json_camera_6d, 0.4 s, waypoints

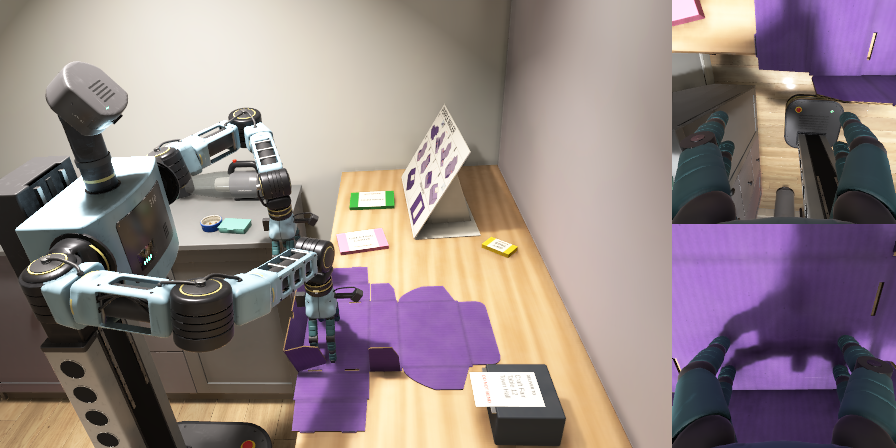R -21 252 1116, 11 86 50, -7 51 -86, 112, tips 18 -64 131, 19 64 131, -19 65 131, -19 -65 131. L -123 88 1301, 10 83 54, -6 55 -83, 112, tips 19 66 131, 19 -66 131, -19 -66 131, -19 66 131. Base. Camera 1643, -9 -86 -51
{"right": {"position": [-0.021, 0.252, 1.116], "rotation": [0.992, -0.060, -0.111, -0.065, 0.509, -0.858], "gripper": 0.112, "thumb": [0.018, -0.064, 0.131], "index": [0.019, 0.064, 0.131], "middle": [-0.019, 0.065, 0.131], "ring": [-0.019, -0.065, 0.131]}, "left": {"position": [-0.123, 0.088, 1.301], "rotation": [0.994, -0.052, -0.100, -0.055, 0.550, -0.834], "gripper": 0.112, "thumb": [0.019, 0.066, 0.131], "index": [0.019, -0.066, 0.131], "middle": [-0.019, -0.066, 0.131], "ring": [-0.019, 0.066, 0.131]}, "base": [0.000, 0.000, 0.000]}

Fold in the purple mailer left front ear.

{"right": {"position": [-0.020, 0.264, 1.123], "rotation": [0.991, -0.069, -0.115, -0.064, 0.510, -0.858], "gripper": 0.112, "thumb": [0.018, -0.064, 0.131], "index": [0.019, 0.064, 0.131], "middle": [-0.019, 0.064, 0.131], "ring": [-0.019, -0.064, 0.131]}, "left": {"position": [-0.073, 0.120, 1.324], "rotation": [0.991, -0.056, -0.119, -0.074, 0.507, -0.859], "gripper": 0.112, "thumb": [0.019, 0.065, 0.132], "index": [0.019, -0.065, 0.132], "middle": [-0.019, -0.066, 0.131], "ring": [-0.019, 0.066, 0.132]}, "base": [0.000, 0.000, 0.000]}
